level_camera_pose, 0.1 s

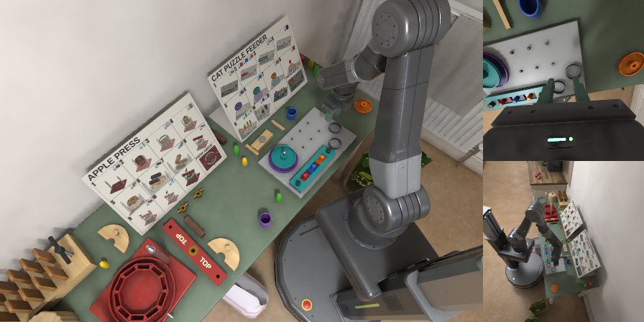R 307 953 669, 0 100 -1, 78 1 62, 36. Base. Camera 1068, -3 89 45, 100 3 0
R577738417500600499578501562036 B500500500

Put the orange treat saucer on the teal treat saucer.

R588740425500600500578500562036
